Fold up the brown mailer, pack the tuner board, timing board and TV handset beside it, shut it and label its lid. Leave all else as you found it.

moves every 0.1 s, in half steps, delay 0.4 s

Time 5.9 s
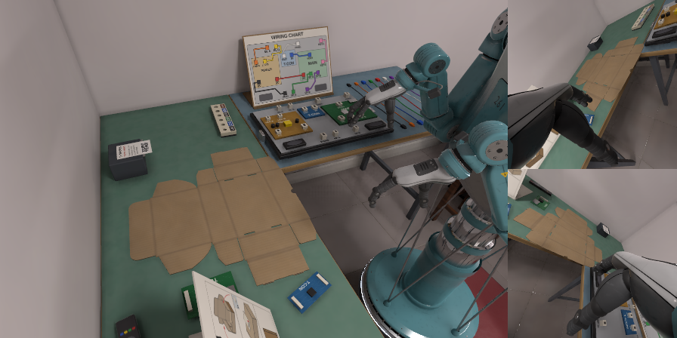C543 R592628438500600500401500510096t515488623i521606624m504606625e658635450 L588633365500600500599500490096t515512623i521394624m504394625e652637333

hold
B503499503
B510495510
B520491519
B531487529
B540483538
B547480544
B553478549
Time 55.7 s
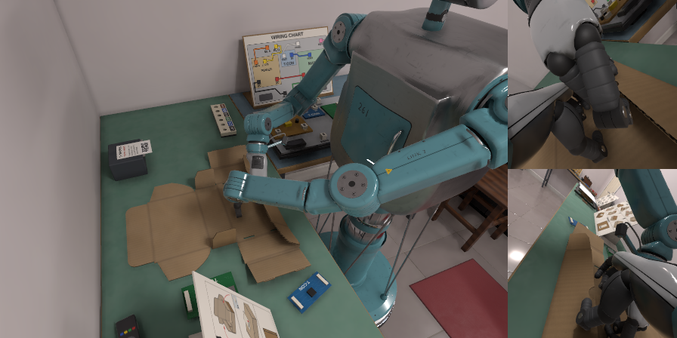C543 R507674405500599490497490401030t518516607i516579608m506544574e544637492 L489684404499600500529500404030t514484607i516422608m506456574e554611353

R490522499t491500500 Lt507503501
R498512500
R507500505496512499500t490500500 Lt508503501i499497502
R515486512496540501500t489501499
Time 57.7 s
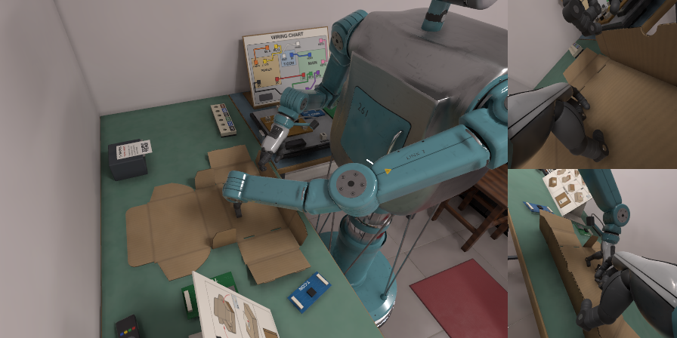C543 R516661430493599491435489425030t516516607i516579608m506544574e575636509 L489684404499600500529500404030t515484607i516421607m506456574e554611353

hold
R498500500
hold
Li499498502
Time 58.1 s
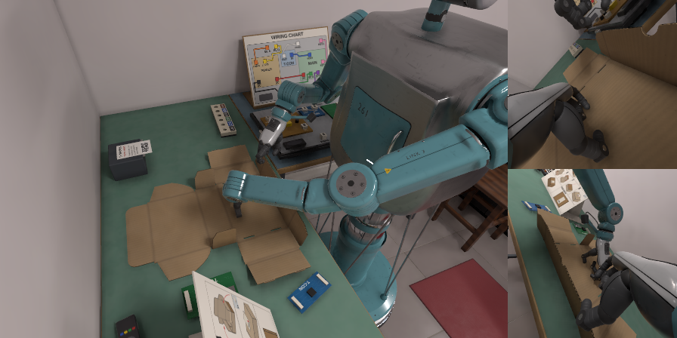C543 R516659432493599492435489424030t516516607i516579608m506544574e575635510 L489684404499600499529500404031t515485607i516421607m506456574e554611353

Lt505504501
hold
Rt500499501i500500501
Rt501496507i500505508m500500509 Li499498501
Rt504488514i502516516m498512532 Lt505503501
Rt499479515i502523514m498541547
Rt496478510i505520508m498554540
Rt498483503m500548520
Rt500493500i503504500m500530504
Rt501497499m500514500 Lt504502501
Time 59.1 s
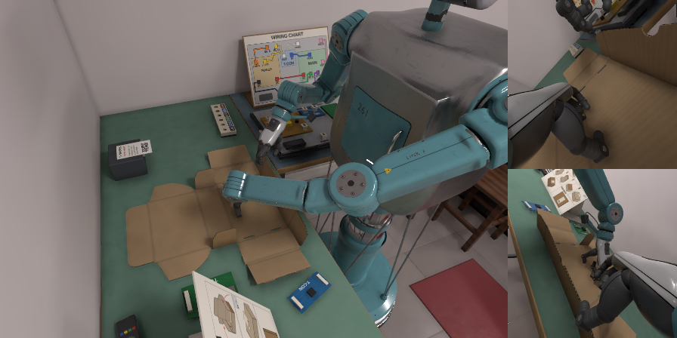C543 R515659432493599492435489424045t518508617i516590621m505546594e575635510 L489684404499600500529500404031t515485607i516422608m506456574e554611353

Rm500507500
hold
hold
hold
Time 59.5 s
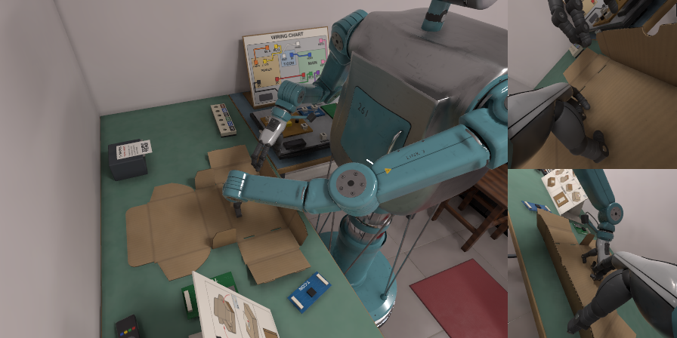C543 R515659432493599492435489424096t516489623i520606624m504602625e575635510 L489684404499600500529500404031t515485607i516422608m506456574e554611353

R497502504t500502501i501499500 Li500498500
R497504522494490503500t500512502i500494502m500494500
R496504542487478508500t500517501i500489501m500488500
R494506562480468511500i500485501m500488500
R492506572476462513500t500510500m500488500e484366617
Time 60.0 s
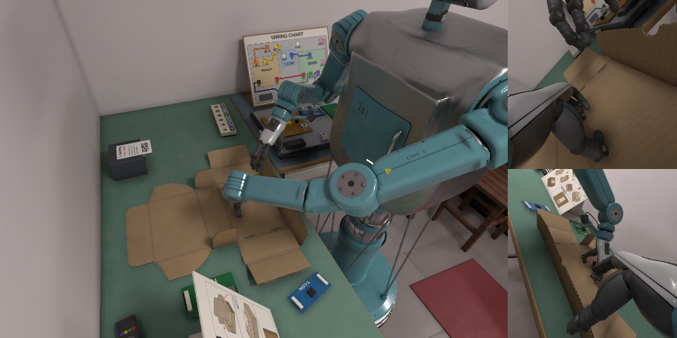C543 R516659432493599492435489424096t515488623i521606624m504606625e575635510 L489684404499600500529500404031t515485607i516421608m506456574e554611353

R489504565476468513500i500491499m500488500e465362596
R487502549481476509500t500504500i500501500m500497500e458394559 Lt503503501
R488504529489486507500t500514499i500495500m500499500e470440528
R492502513t500503500m500497500 Li500500501
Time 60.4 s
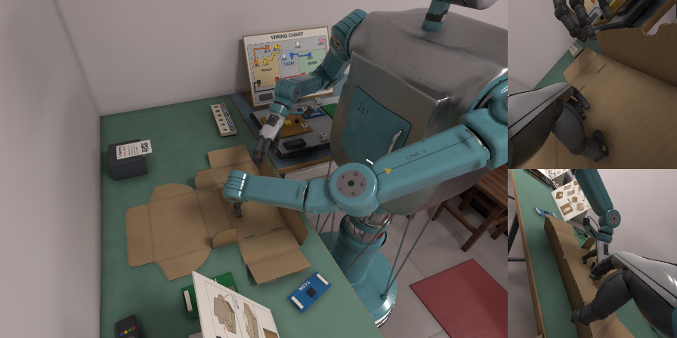C543 R515660442489597480451477416074t515504624i521592626m504595625e575615531 L489684404499600499529499404031t515484607i516421607m506456574e554611353

Rt500501500i500496500m500495500
Ri500496500m500495500
Rt500505500i500496500m500499500
Rt500499500i500498500m500498500e504508497
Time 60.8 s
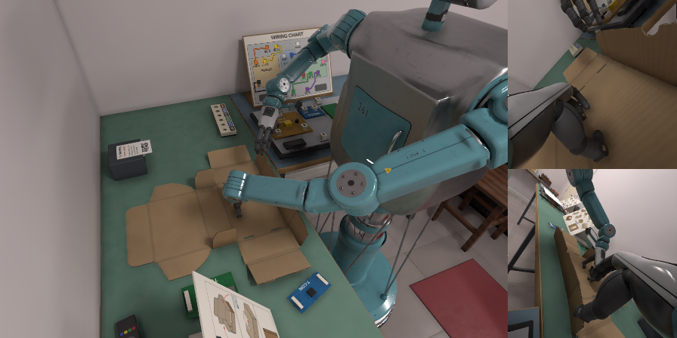C543 R513660450487593467466464413060t515513624i521587626m504589625e569600539 L489684404499600499530499404031t515484607i516421607m506456574e554611353

Rt500499500e524528489 Li500500501
Re541548477
R498502500e548556470
Re545558464
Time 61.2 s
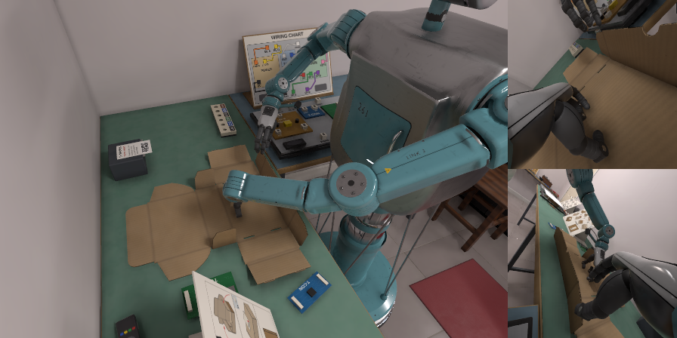C543 R513660451487593467466464413054t515514624i521582626m504584625e569601539 L489684404499600499530499404031t515485607i516421607m506456574e554611353

Re544558459
Re540556455
Re529542462 Li500500501
hold
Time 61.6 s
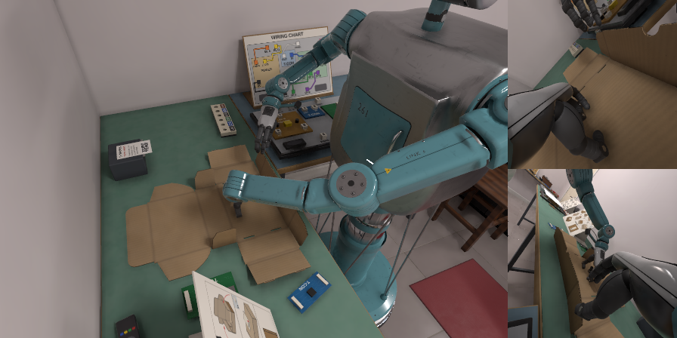C543 R513660451487593467466464413056t515512624i521582626m504582625e579612533 L489684404499600499530500404031t515485607i516421607m506456574e554611353

hold
hold
R494520497 Lt503503501
R490540497
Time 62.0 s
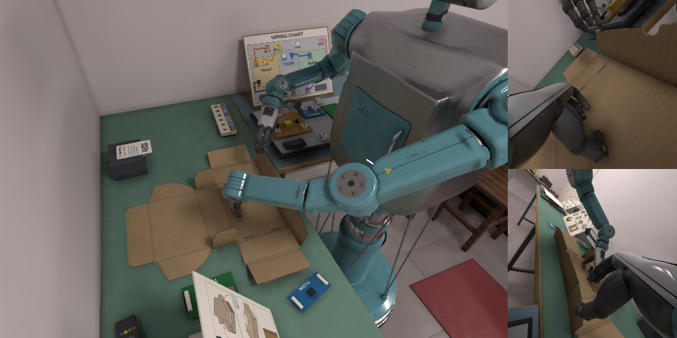C543 R513660451487593467466464413056t515512624i521582626m504582625e585620526 L489684404499600499530500404031t515485607i516421608m506456574e554611353

R486554496 Li500501501
R484558496
R486554496 Lt503502501
R486542496 Li500500501
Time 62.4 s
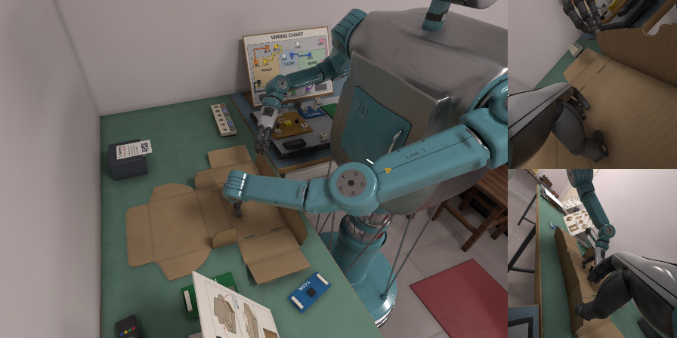C543 R513663450487594467466465413056t515512624i521582626m504582625e584621525 L489684404499600499530500404031t515485607i516421608m506456574e554611353

R473520494
R459500492500496500500
R452490485502488500500
R453486474504480499500 Lt502501501
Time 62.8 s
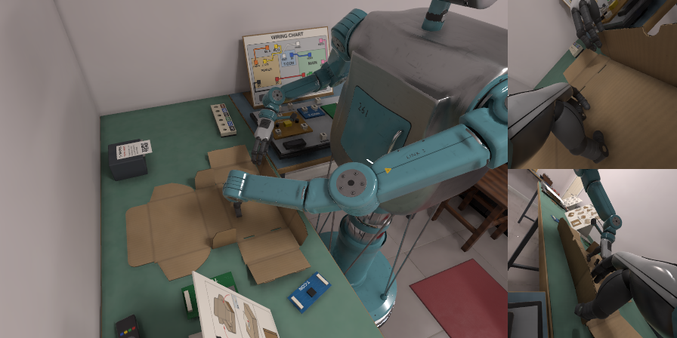C543 R510674449487593467466464413056t515512624i521582626m504582625e582626521 L489684404499600499530500405031t515485607i516422608m506456574e554611353

R459486462510474497500
R466488453515472496500
R475490446517474496500t499501500
R488492442516474498500t498501500
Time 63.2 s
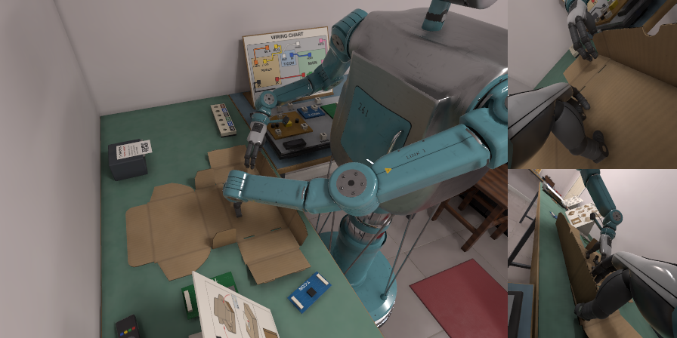C543 R502674447489594467472465411056t516511624i521582626m504582625e569628520 L489684404499600500530500405031t515485607i516422608m506456574e554611353

R502496440516474498500t498502500
R514500441516474498500 Li500501500
R526502445518474500500
R537502450516474502500t500503500
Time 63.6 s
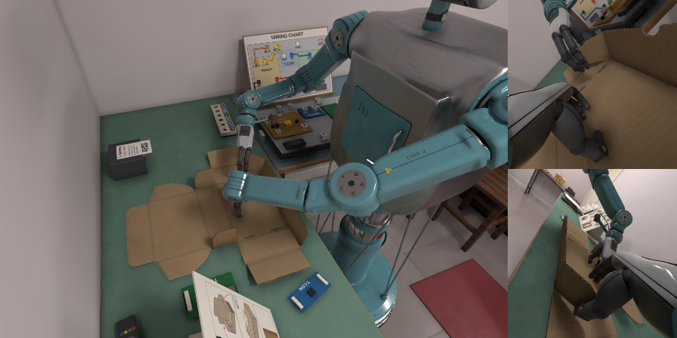C543 R496672437497597476489476404057t516510624i521582626m504582625e551629514 L489684404499600500530500405031t515485607i516421608m506456574e554611353

R546504460514474502500
R551508468512474502500 Lt502502502
R547512478508482501500e506514483
R542510486502492498500
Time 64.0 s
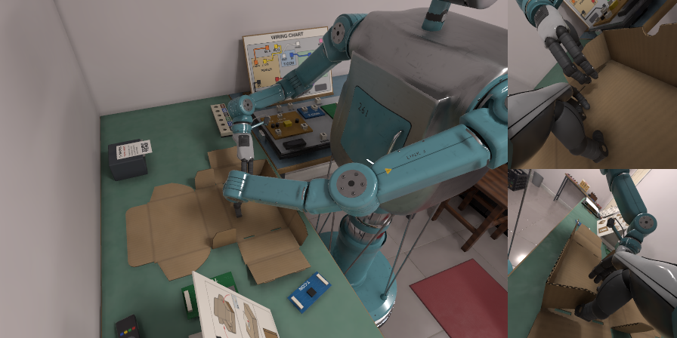C543 R501672425501599488508488401057t514510624i521582626m504582625e542630506 L489684404499600499530500405030t515484607i516421607m506456574e554611353

R533510494t501502500
R522510499
R512506500t502501500
R500502500
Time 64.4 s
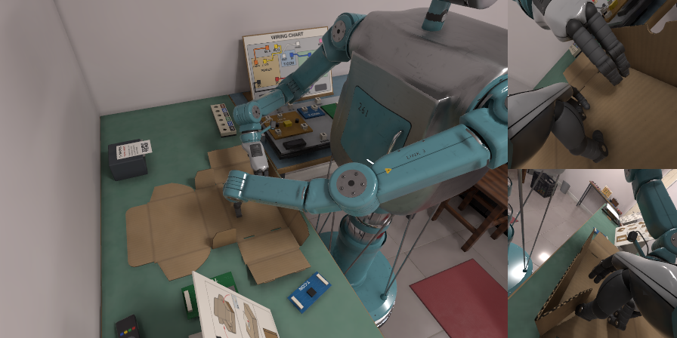C543 R511673419501600496523496403056t514511624i521582626m504582625e542633502 L489684404499600499530499405030t515484607i516422607m506456574e554611353

R482496502
R465492505
R450490511496508499500
R441490520494518499500 Li500500501
